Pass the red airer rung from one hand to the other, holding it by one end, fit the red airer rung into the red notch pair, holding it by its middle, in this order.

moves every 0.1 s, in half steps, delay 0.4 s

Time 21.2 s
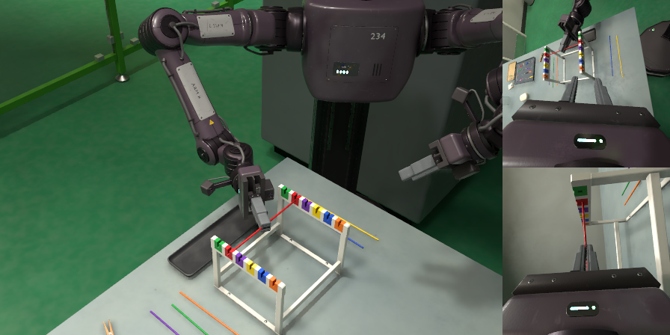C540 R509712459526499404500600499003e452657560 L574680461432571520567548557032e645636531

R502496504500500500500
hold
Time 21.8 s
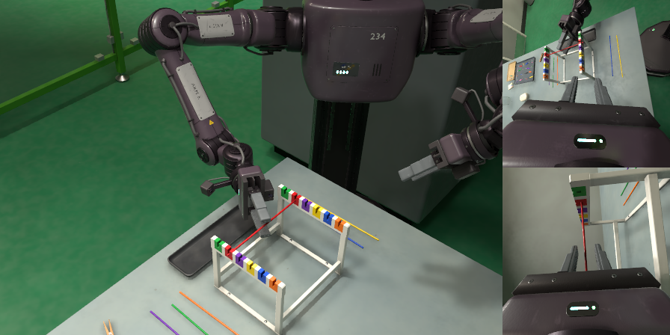C540 R509712459526500404500600500032e452657560 L574680461432571520567548557032e645636532

R469448530e475484574
R484434520e486476564
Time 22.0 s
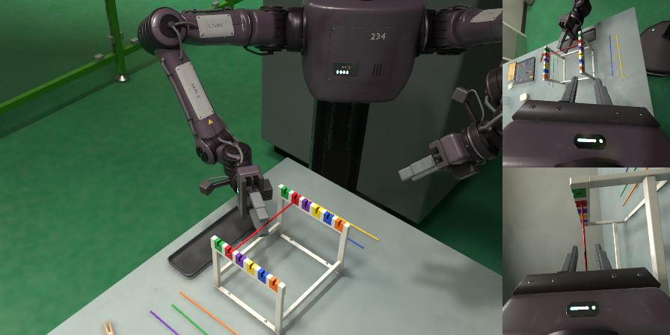C540 R508713460526500404500600500032e452657561 L574680461432571520567548557032e645636532

R493434511
R497446506
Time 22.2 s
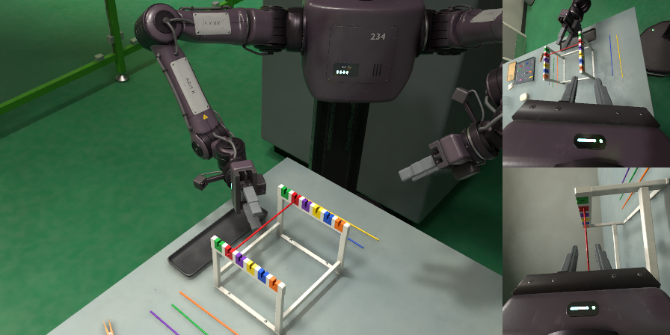C540 R505712462526500404500600500032e449657566 L574680461432571520567548557032e645636532

R498466504
hold
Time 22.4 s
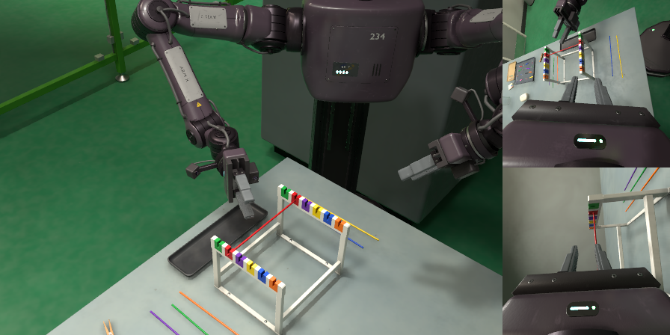C540 R501706466526500404500600500032e446656575 L574680461432571520567548557032e645636532

hold
hold
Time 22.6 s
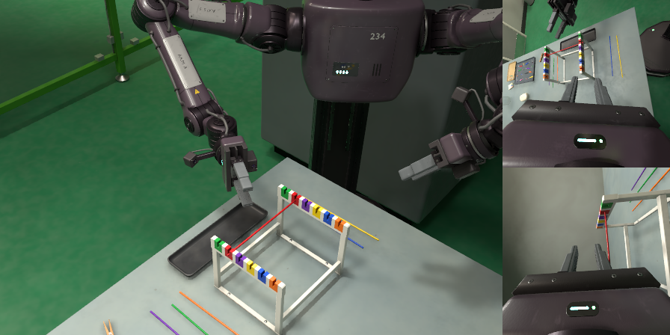C540 R500698467526500404500600500032e445653581 L574680461432571520567548557032e645636532

hold
hold
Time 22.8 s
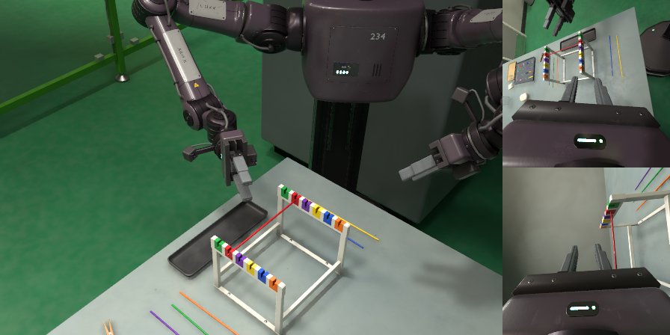C540 R500695467526500404500600500032e445651584 L574680461432571520567548557032e645636531

hold
R500496504
hold
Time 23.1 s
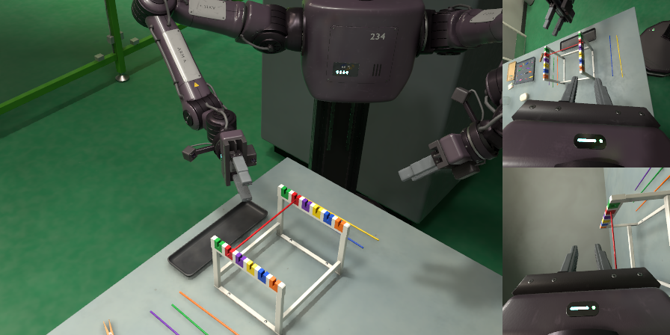C540 R500695467526500404500600500032e445651584 L574680461432571520567548557032e645636531

hold
hold
hold
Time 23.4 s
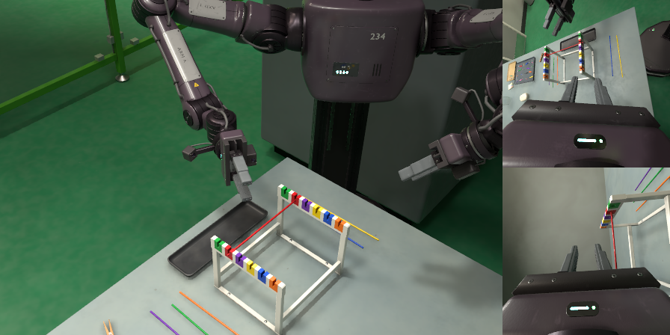C540 R500695467526500404500600500032e445651584 L574680461432571520567548557032e645636531

hold
hold
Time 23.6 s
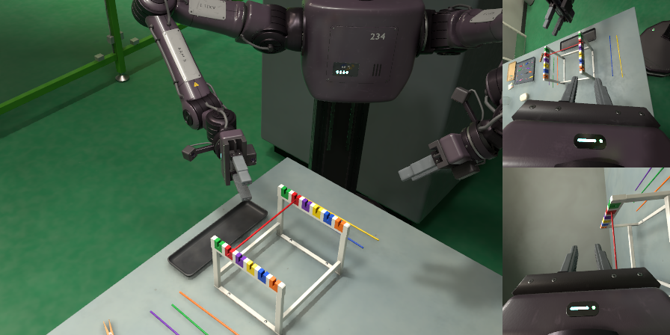C540 R500695467526500404500600500032e445651585 L574680461432571520567548557032e645636531

hold
hold
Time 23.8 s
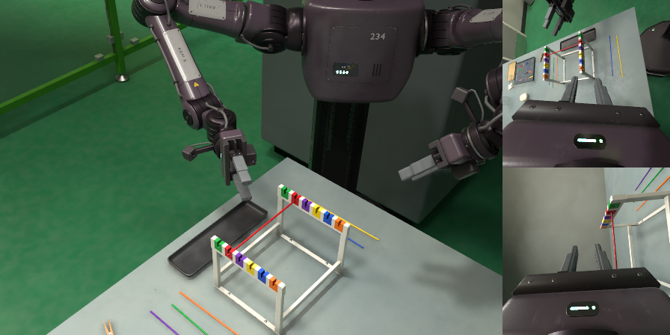C540 R500695467526500404500600500032e445651585 L574680461432571520567548557032e645636531

hold
hold
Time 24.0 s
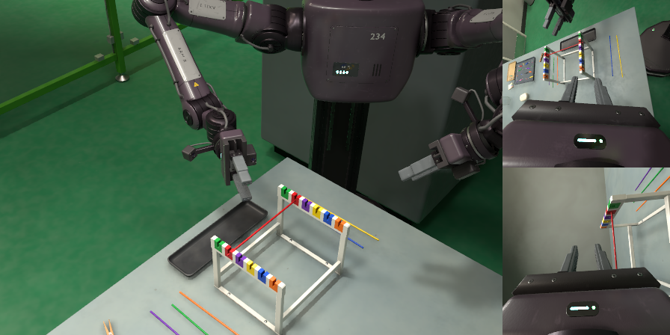C540 R500695467526500404500600500032e445651585 L574680461432571520567548557032e645636531

hold
hold
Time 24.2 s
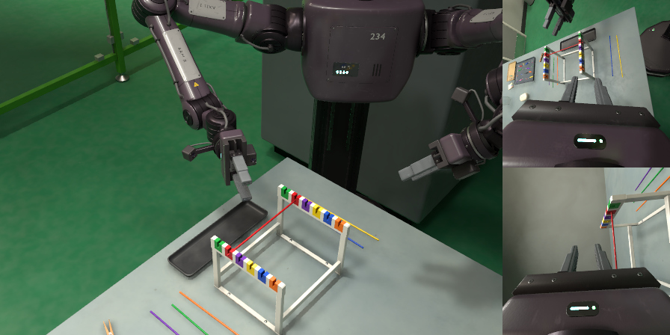C540 R500695467526500404500600500032e445651585 L574680461432571520567548557032e645636531

done
